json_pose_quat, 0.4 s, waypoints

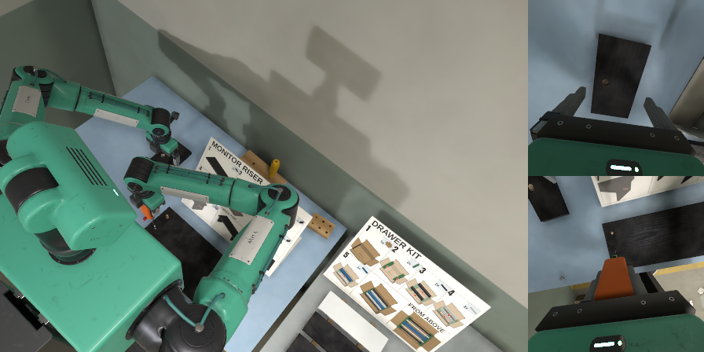R 301 158 201, 0 0 -100, -3 -100 0, 42. L 516 331 57, 0 -1 -100, 5 -100 1, 110. Base. Camera 14 -324 1378, 45 22 -86, 63 -77 14
{"right": {"position": [0.301, 0.158, 0.201], "rotation": [0.001, 1.000, -0.017, 0.001], "gripper": 0.042}, "left": {"position": [0.516, 0.331, 0.057], "rotation": [0.004, 1.000, 0.026, 0.001], "gripper": 0.110}, "base": [0.000, 0.000, 0.000]}

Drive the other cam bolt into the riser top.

{"right": {"position": [0.301, 0.158, 0.191], "rotation": [-0.002, 1.000, -0.026, 0.001], "gripper": 0.032}, "left": {"position": [0.517, 0.331, 0.056], "rotation": [0.004, 1.000, 0.026, 0.000]}}
